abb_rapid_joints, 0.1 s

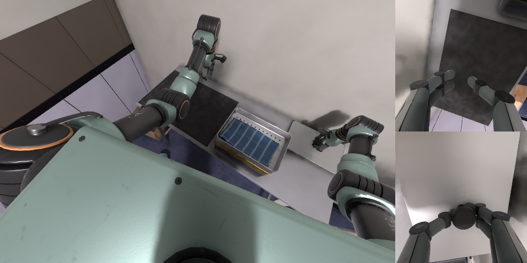R joints 41 25 42 19 -79 -5, 605 -485 838, 10 -2 -99, 97 -23 10, 12, tips 0 -14 143, 12 14 145, -12 15 145. L joints 53 -5 62 -4 -106 2, 679 193 1028, 14 0 -99, -99 0 -14, 24, tips 0 21 146, 12 -20 147, -12 -20 147. Torso joints 777. Base. Camera 115 22 1518, 42 17 -89, 37 -93 0
T_ROB_R: MoveAbsJ [41.1,24.7,41.5,18.9,-79.4,-5.2], vmax, fine, tool0;
T_ROB_R: g_MoveTo 11.7;
T_ROB_R: Set_thumb [0.0,-14.3,142.9];
T_ROB_R: Set_index [11.5,14.3,145.1];
T_ROB_R: Set_middle [-11.5,14.7,145.1];
T_ROB_L: MoveAbsJ [52.7,-5.1,62.0,-3.9,-106.5,2.5], vmax, fine, tool0;
T_ROB_L: g_MoveTo 23.7;
T_ROB_L: Set_thumb [0.0,21.0,145.7];
T_ROB_L: Set_index [11.5,-19.7,146.9];
T_ROB_L: Set_middle [-11.5,-19.9,146.6];
Set_torso [777.2];
Set_base [0.0,0.0,0.0];

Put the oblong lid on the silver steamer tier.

T_ROB_R: MoveAbsJ [39.8,25.5,47.0,19.6,-83.5,-4.0], vmax, fine, tool0;
T_ROB_R: g_MoveTo 0.0;
T_ROB_R: Set_thumb [0.0,6.1,132.7];
T_ROB_R: Set_index [11.5,-4.8,137.2];
T_ROB_R: Set_middle [-11.5,-4.5,137.2];
T_ROB_L: MoveAbsJ [52.6,-5.1,62.2,-3.9,-106.5,2.4], vmax, fine, tool0;
T_ROB_L: g_MoveTo 23.8;
T_ROB_L: Set_thumb [0.0,21.0,145.8];
T_ROB_L: Set_middle [-11.5,-20.0,146.5];
